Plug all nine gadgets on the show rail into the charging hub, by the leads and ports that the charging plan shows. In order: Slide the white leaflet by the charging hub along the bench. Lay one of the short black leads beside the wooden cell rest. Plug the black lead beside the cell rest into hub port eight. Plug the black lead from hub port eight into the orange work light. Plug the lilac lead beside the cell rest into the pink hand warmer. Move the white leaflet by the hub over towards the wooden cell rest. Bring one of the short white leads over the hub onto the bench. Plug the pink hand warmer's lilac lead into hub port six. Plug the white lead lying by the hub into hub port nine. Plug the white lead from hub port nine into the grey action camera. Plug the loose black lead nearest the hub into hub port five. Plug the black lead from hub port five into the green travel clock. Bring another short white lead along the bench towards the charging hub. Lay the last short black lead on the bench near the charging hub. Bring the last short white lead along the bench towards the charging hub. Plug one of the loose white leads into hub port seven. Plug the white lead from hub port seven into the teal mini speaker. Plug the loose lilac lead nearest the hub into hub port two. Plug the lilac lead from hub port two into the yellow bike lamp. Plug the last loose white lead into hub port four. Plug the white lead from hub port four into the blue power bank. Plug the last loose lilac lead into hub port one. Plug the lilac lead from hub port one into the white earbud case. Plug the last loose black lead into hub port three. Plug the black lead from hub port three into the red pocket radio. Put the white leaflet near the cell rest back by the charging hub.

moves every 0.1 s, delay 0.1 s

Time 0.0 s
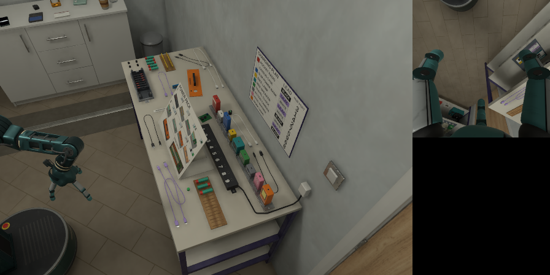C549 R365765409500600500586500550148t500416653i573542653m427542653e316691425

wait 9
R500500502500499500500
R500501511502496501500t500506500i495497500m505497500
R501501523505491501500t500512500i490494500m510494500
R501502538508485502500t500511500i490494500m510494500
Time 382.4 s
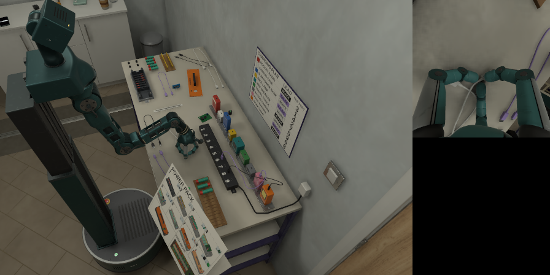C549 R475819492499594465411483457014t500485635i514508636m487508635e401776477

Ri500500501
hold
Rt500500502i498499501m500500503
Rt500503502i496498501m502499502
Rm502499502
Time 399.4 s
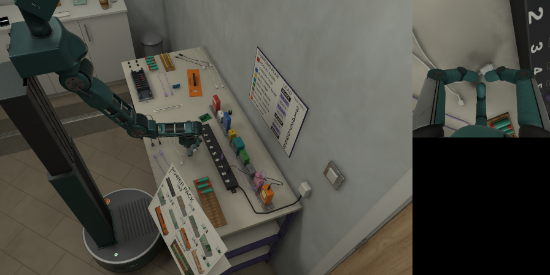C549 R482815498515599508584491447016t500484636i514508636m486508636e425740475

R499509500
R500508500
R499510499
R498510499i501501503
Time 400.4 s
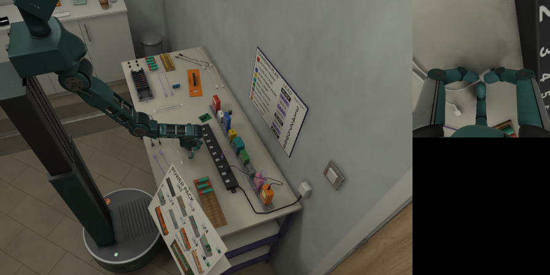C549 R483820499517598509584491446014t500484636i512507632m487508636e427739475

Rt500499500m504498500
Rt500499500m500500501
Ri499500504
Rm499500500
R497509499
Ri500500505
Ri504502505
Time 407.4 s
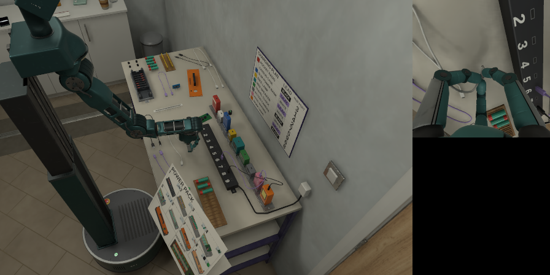C549 R482807498515598508584491446002t500491636i509505653m493504637e423741475

hold
hold
hold
hold
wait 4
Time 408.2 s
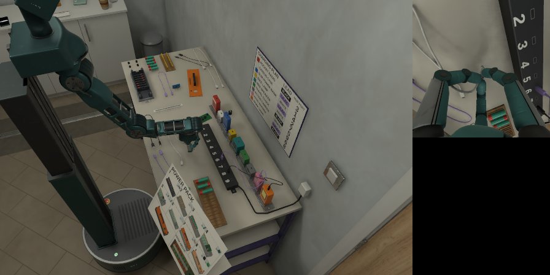C549 R482807498515598508584491446002t500491636i509505653m493504637e423741475

hold
hold
hold
hold
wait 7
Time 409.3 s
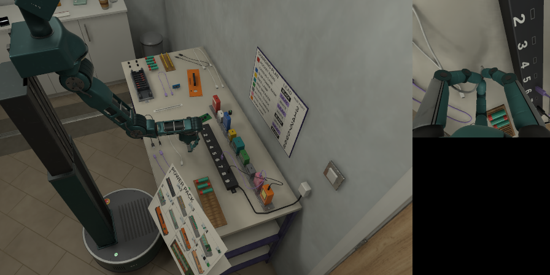C549 R482807498515598508584491446001t500491636i509505653m493504637e423741475

hold
hold
hold
hold
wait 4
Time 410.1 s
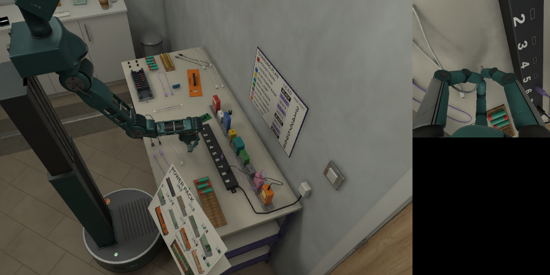C549 R482807498515598508584491446001t500491636i508505653m493504637e423741475

hold
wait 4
R505497499500495495500
R511493497499489490500
R516490494498482485500
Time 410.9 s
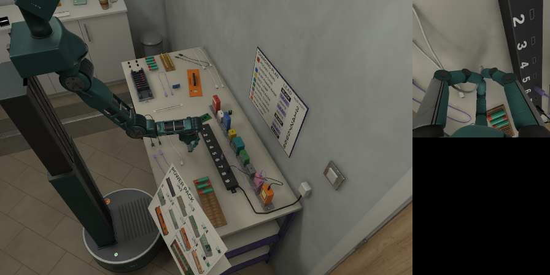C549 R483807498518598509585489448001t500491636i508505653m493504637e423742475

R519488492497476481500
R520486488495472481500
R518486486494471482500
R516486484493471485500
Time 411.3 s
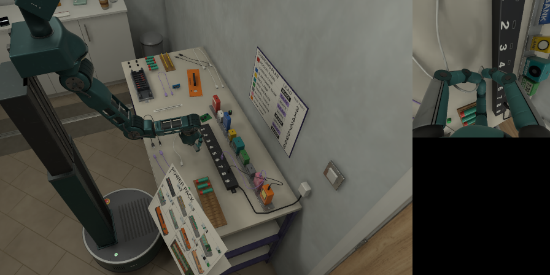C549 R491801495538592514591466478002t500491636i508505653m492504637e420743474

R515486482492470486500
R516485480491469488500
R515486479490469490500
R517487479489469491500
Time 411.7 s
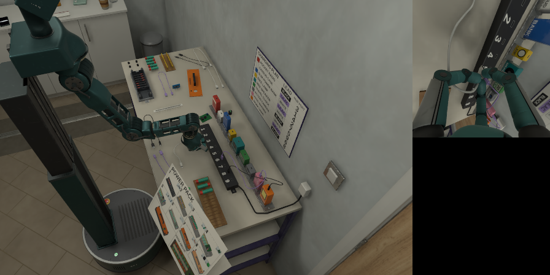C549 R498796488547585523583448521002t500491636i508505653m492504637e420743472

R517488479488469491500
R517489478487469492500
R518490478487468493500
R518491478486469494500
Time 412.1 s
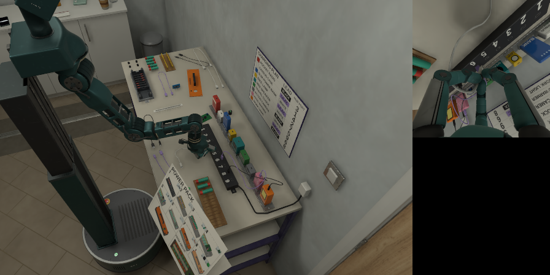C549 R505790479546583531557446562002t500491637i508505653m492504637e423742470

R519491477485469494500
R519492477485470495500
R520492477485470495500
R521492478484470496500
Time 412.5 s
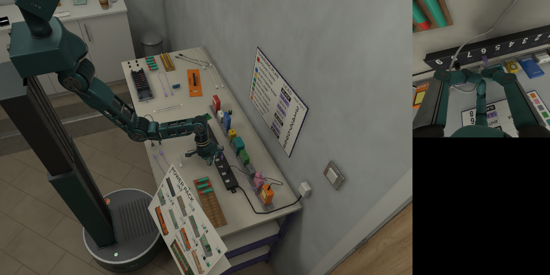C549 R513787469538587533518459589002t500491637i508505653m492504637e429739468

R521493477484470496500
R522494478483470495500
R522496478483471495500
R521500480483471496500
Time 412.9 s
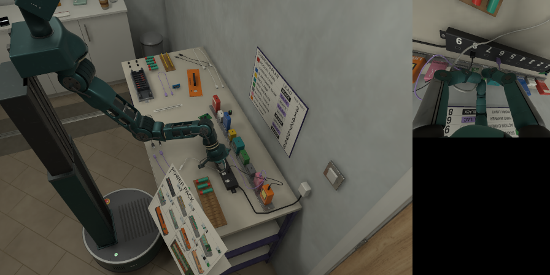C549 R521784459530592527474480595002t500491636i508505653m492505637e434735465

R520504483483471496500
R516508488484474496500
R513509492487479497500
R509510495490484498500
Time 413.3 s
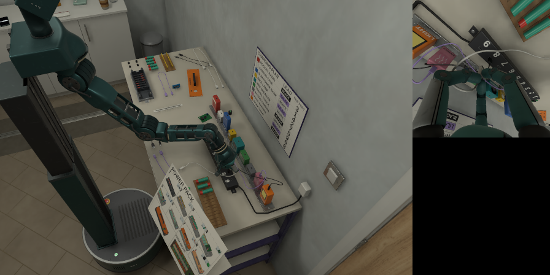C549 R530785452525595516438504578002t500491636i508505653m492505637e438731463

R506508497493488498500
R502505499496494498500
hold
R500500501
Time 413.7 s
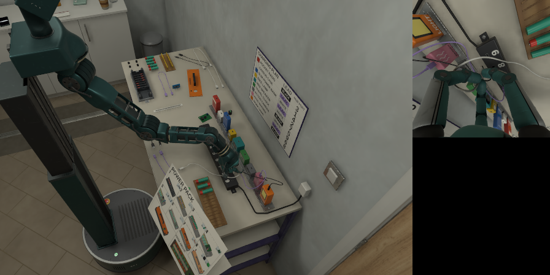C549 R532789450525596509425513565002t500491636i508505653m492505637e439731463

hold
hold
R500505500e500505500
R500513500e500513500
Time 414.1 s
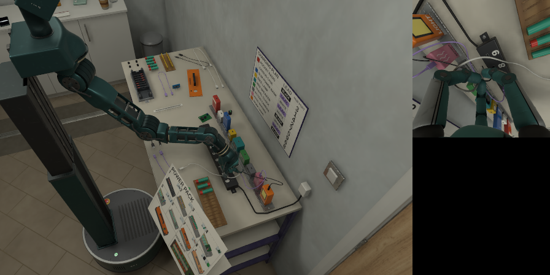C549 R533789450526596509425514565002t500491636i508505653m492505637e439731463

R499520500e500520500
R500521500e500522500
R500517500e500519500
R500509500e500510500
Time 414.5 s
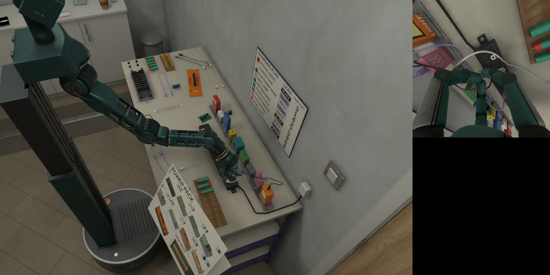C549 R532796450526596509425514565002t500491636i508505653m492505637e439738463

Re500502500
hold
hold
hold
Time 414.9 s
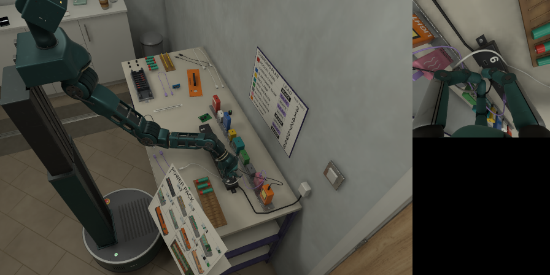C549 R532798450526596509425514565002t500491636i508505653m492505637e439740463

hold
hold
hold
hold
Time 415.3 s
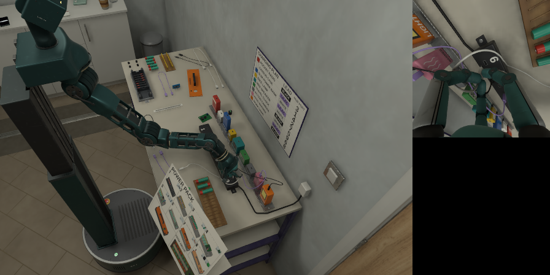C549 R532798450526596509425514565002t500491636i508505653m492505637e439740463

hold
R501503500500499503500
R501505500499498506500
R502506500499497508500
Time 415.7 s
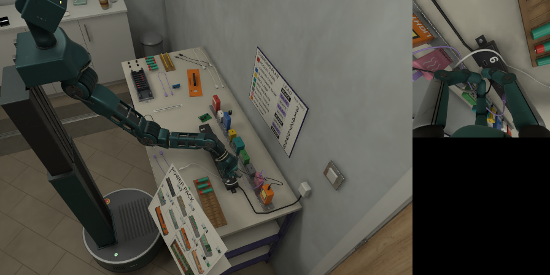C549 R532799450524597509425513565002t500491636i508505653m492505637e440739463

R501506500499497507500
R501505500500499504500
R500505500500500502500
R500504500
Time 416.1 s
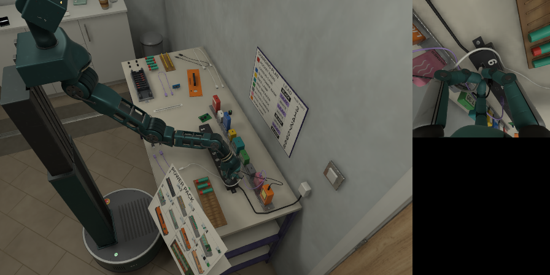C549 R533801450515598509422506562002t500491636i508505653m492505637e445734462

R500505500
R500507500
R500508500
R499510500i503502500
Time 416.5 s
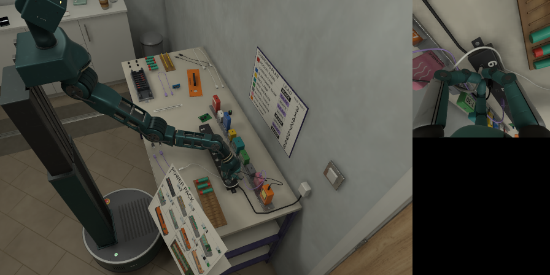C549 R533803450515599509422506562002t500491636i508505653m492505637e447732462

R498512500i504503499
R499514500i506503499
R498515500
Rt500511492i501500500
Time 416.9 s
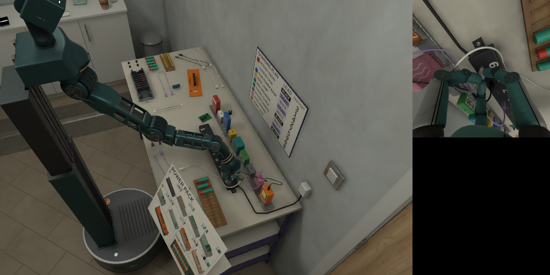C549 R534804450516598509422507562005t500491635i512507652m492505636e448731462

Ri498499501
R494512499
hold
R494511499
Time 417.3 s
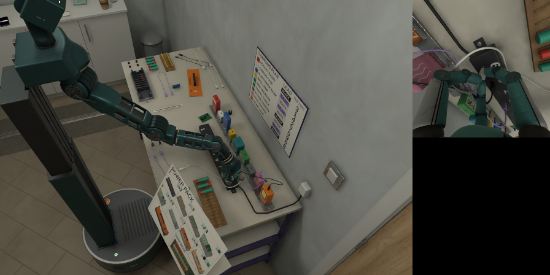C549 R534805450516598509422507562005t500492634i513507653m492505635e449730462

R495507499i497498499
R495503499i495497499
R496501500i493496498
R496499500i493496498
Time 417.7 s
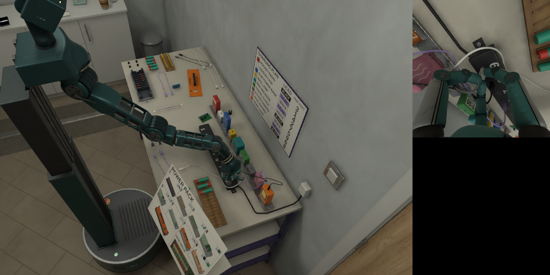C549 R534804450516598509422507562004t500492635i512507653m492505636e448731462

R497498501i493496497
R498498501
hold
R500499500
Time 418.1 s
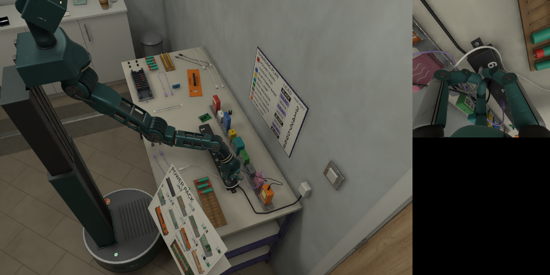C549 R533804450515599509422506562002t500491635i509505653m492505636e447733462

hold
hold
hold
hold
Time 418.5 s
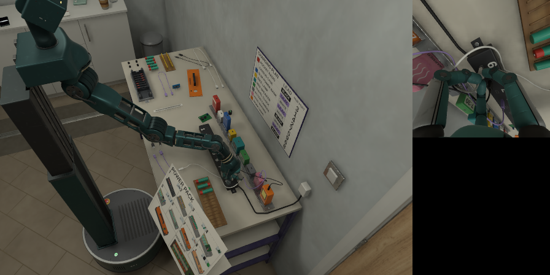C549 R533804450514599509422506562002t500492635i509505653m492505636e447733462

R500499500
hold
R499499500
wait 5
R500499500
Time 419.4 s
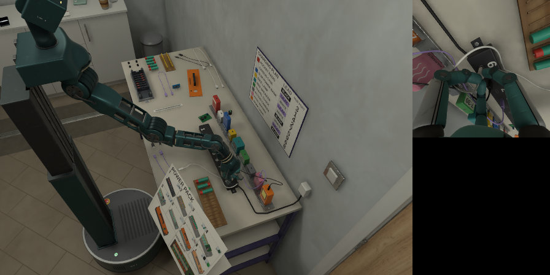C549 R533803450515599509422506562002t500492635i509505653m492505637e446733462

R500498500
R500495500
R500491500
R499489501i503502499
R499490502i504502499
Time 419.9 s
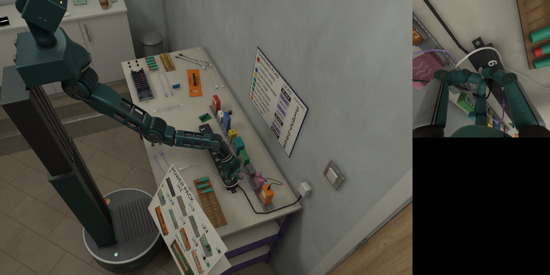C549 R533801450515599509422506562002t500492635i509505653m492505637e446733462

R499493502i505503499
R500496501i502501499
Ri499500500
Ri498499501
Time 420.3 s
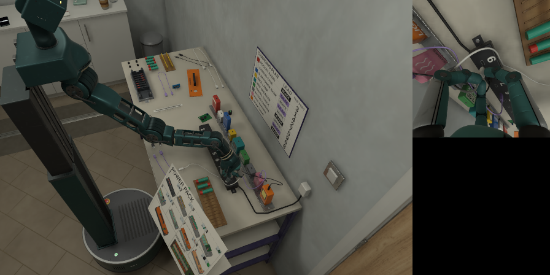C549 R532798450515599509422506562005t500492635i513508652m492505637e445734463

hold
R500499500
hold
hold
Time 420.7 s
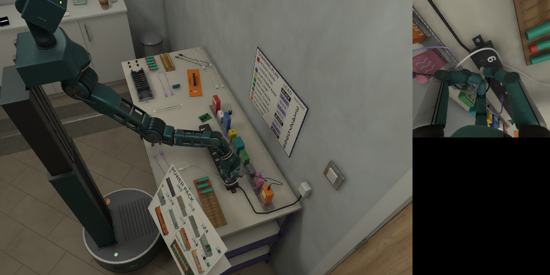C549 R532798450514599509422506562004t500492635i512507653m492505637e445734463

hold
Ri497498500
hold
Ri496498499
Ri495497498
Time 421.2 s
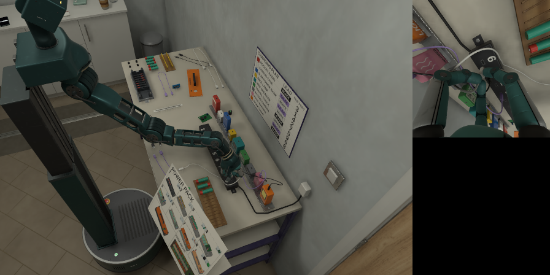C549 R532798451514599509422506562003t500492635i511506653m492505637e445734463

Ri493496497
Ri492496497
hold
hold
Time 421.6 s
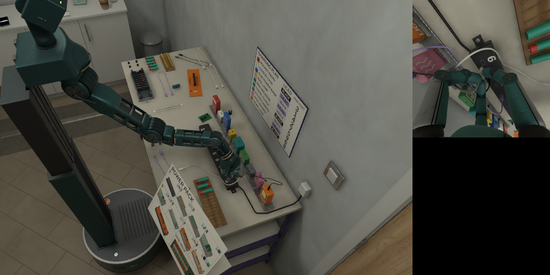C549 R532798451514599509422506562003t500492635i510506653m492505637e445734463

hold
R500502499499501498500i499499498
R500505499499501497500i499499497
R500507499498502496500
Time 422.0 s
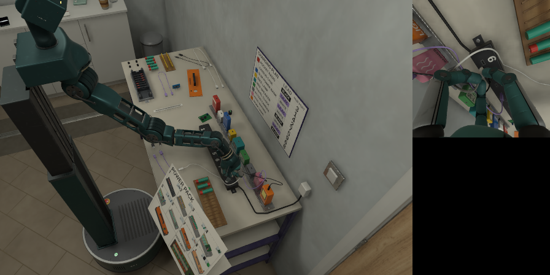C549 R533798450516598509422507563003t500492636i510506654m492505637e445735463

R500506499498502496500i497498496
R500506499i495497497
R500505500i494496498
R500505500
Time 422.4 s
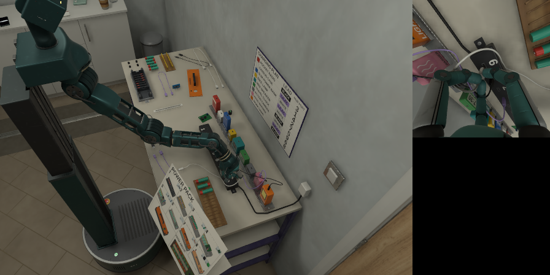C549 R533801450520598506424512564003t500492636i510506651m492505637e443737464

R500505500
R500506500i499500501
R500507500
R499510500i498499501
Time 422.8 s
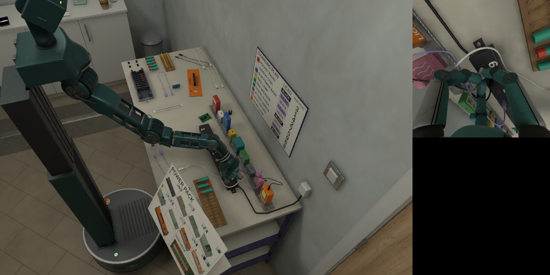C549 R533803450520598506424512564003t500492636i510506652m492505637e443736463

R499512500i497498500
R499514500i495497499
R498516500i493496497
R497515500
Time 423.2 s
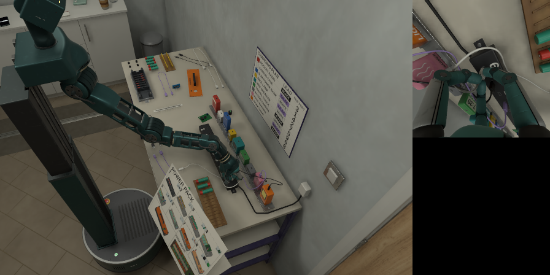C549 R533804450522597506424513564004t500492635i511506654m492505636e444735463

hold
hold
R498511501
hold
R498507500
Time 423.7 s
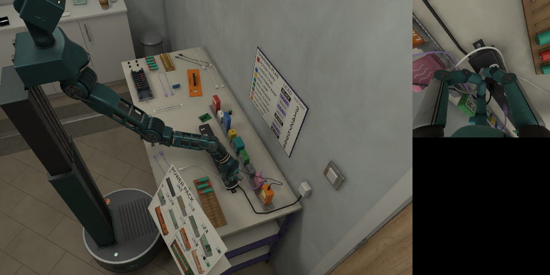C549 R533805450522597506424513564003t500492635i510506654m492505636e444735463

R498503500
R498500500
R499498501
R499497501
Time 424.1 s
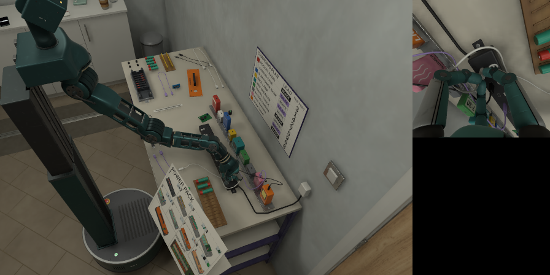C549 R533805450520598506424512564003t500492635i510506654m492505637e444736463

R499497500
R500497500i498499497
Ri499500497
Ri500500498
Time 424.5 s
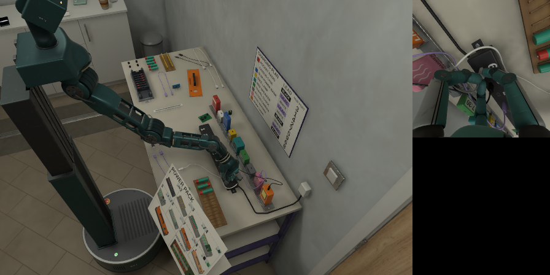C549 R533805450520598506424512564003t500492636i510506653m492505637e443736463

Ri498499497
Ri497498498
Ri495497498
hold
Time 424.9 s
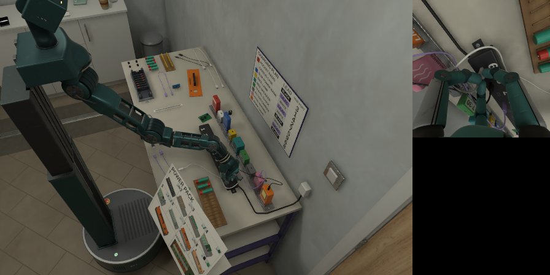C549 R533805450520598506424512564003t500492636i510506651m492505637e443736463

Rt500496501i500500482m498501500
R500499500t500489502i508505482m492505500
R500500500t500488502i511507482m491505499
Rt500490500i509505494m492505499
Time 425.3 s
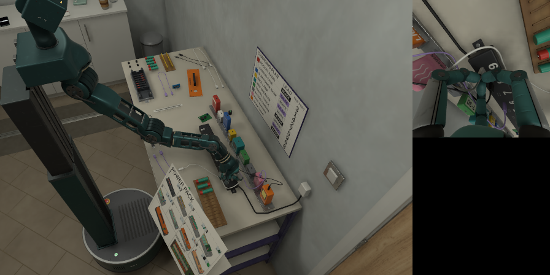C549 R533804450521598506424512564011t500485637i511506636m488507637e443736463

Rt500497499i502501501m497502500
R499499500t500500499i498499504m500500501
R498496500t500502500m502499501
R498491500t500502500
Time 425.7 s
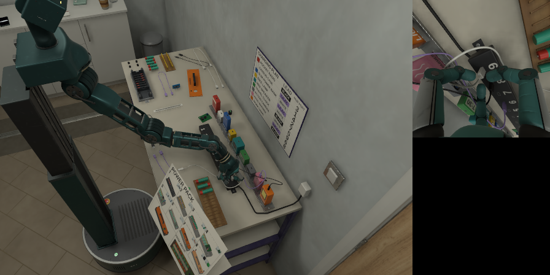C549 R533804450520598506424512564021t500480636i516509635m484509637e443736463

R496485499t500502500
R494478499
R493472498
R493467498
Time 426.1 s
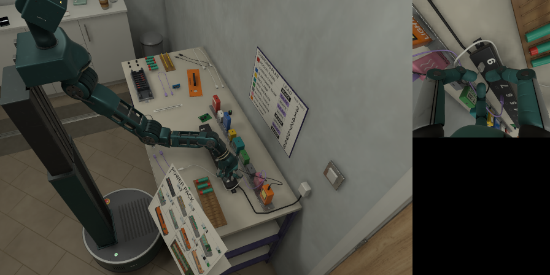C549 R531797449521598506424512564018t500482636i515509636m485509637e440739463

R494472498
R497485500
hold
hold
